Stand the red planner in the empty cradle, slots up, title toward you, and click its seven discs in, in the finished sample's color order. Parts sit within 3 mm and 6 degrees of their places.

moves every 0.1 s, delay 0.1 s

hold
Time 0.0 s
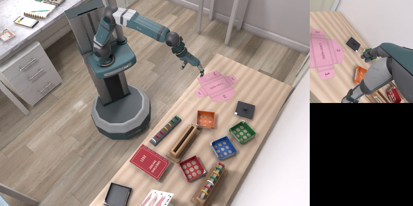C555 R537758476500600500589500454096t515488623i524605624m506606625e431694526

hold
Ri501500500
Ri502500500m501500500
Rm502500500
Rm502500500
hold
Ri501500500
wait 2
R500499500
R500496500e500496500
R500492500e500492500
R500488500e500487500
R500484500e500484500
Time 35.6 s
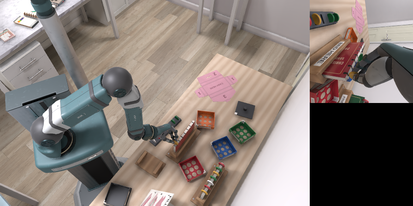C555 R506777378553577466559495580000t515538624i525552626m507554625e461647371

R500509500
R501509500t505520492
R501509499
R501508498500500500500
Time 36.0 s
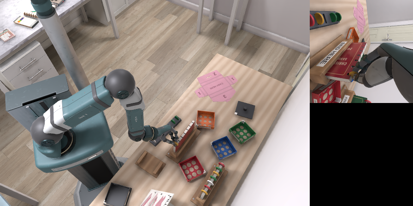C555 R506780378553577466559495580000t516538624i525552626m507554625e463651371

R501506498
R501507499
hold
R500506499t502520492m499492496
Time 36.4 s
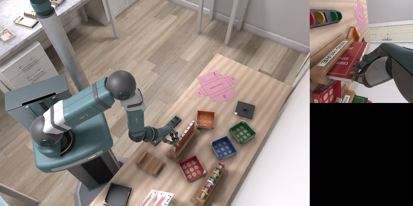C555 R506781378554577465560494580000t515538624i525552625m507554624e463651371

R499502500
R498498500
R498496501
R498494501
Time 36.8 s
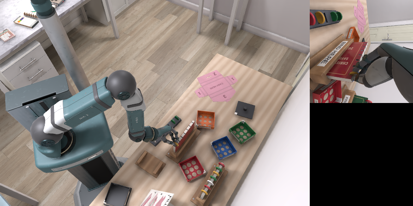C555 R506780378553577465560495580000t515538624i525553626m506554625e463650371

R499494500
hold
hold
hold
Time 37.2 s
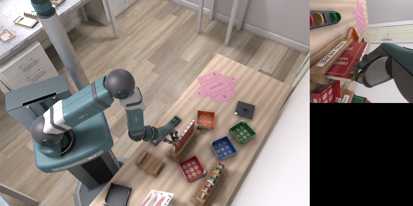C555 R506779378553577466560495580000t515538624i525553626m506554625e462649371

R499501500
R499502500t502515495i497491497m499493497
R499502500t500505498i499497499m500498499
R499502500t500499500i500501500m500501500
Rt500497500i500504500m500503500
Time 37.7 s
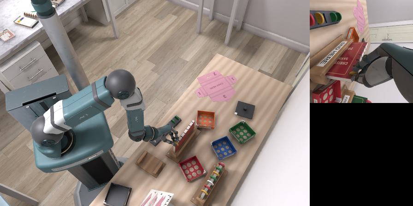C555 R506780378553577466559495580002t515538624i525554626m506555625e463650371

R499499499t500496500i500505500m500504500
R500494500i500503500
R499491501t500499500i500504500
R497488506502500502500i499502499
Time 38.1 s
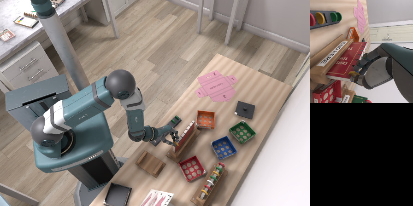C555 R506779378553577466559495580010t515534624i525558626m506559625e462648371

R494488512504501504500
R489501522507502507500
R485518530510502509500m500501500
R484529534510503510500t500499500
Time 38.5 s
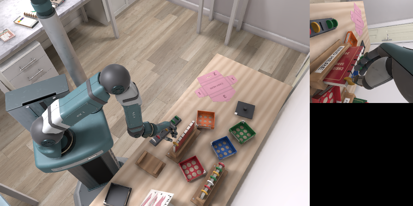C555 R502777385547583471561493579010t515534624i524560625m506559625e459646375

R484532534510503511500
R484531534509503511500
R484531533508503511500
R485528530507503510500
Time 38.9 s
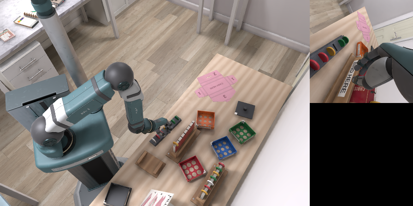C555 R496789397534592479565493576012t515533624i524560625m506560625e460653383

R488523525505502508500
R491515517504501505500
R494509511502501503500
R497504506
